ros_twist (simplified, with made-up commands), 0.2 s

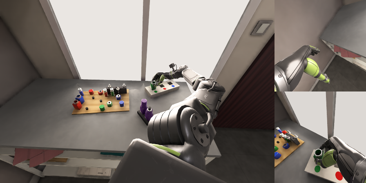R 255 -721 79, 43 55 -72, 78 -63 -1, 18, tips 15 24 125, 16 69 126, 6 44 66, -10 41 59, -22 41 54. L 580 111 231, 0 0 -100, -100 0 0, 96, tips 15 12 123, 21 -106 124, 4 -106 125, -13 -107 122, -28 -104 102. Base. Head -63 41. Camera 60 -78 585, 35 -67 -66, -89 -46 0

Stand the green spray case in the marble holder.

right_twist: {linear: {x: -0.002, y: 0.003, z: -0.034}, angular: {x: 0.00, y: 0.00, z: 0.00}}
right_gripper: {position: 0.003}
right_thumb: {thumb_x: 0.000, thumb_y: 0.000, thumb_z: 0.000}
right_index: {index_x: 0.000, index_y: 0.000, index_z: 0.000}
right_middle: {middle_x: 0.000, middle_y: 0.000, middle_z: 0.000}
right_ring: {ring_x: 0.000, ring_y: 0.000, ring_z: 0.000}
right_little: {little_x: 0.000, little_y: 0.000, little_z: 0.000}
left_twist: {linear: {x: 0.000, y: 0.000, z: 0.000}, angular: {x: 0.00, y: 0.00, z: 0.00}}
left_gripper: {position: 0.096}
left_thumb: {thumb_x: 0.000, thumb_y: 0.000, thumb_z: 0.000}
left_index: {index_x: 0.000, index_y: 0.000, index_z: 0.000}
left_middle: {middle_x: 0.000, middle_y: 0.000, middle_z: 0.000}
left_ring: {ring_x: 0.000, ring_y: 0.000, ring_z: 0.000}
left_little: {little_x: 0.000, little_y: 0.000, little_z: 0.000}
cmd_vel: {linear: {x: 0.000, y: 0.000}, angular: {z: 0.00}}
head: {pan: 0.00, tilt: 0.00}
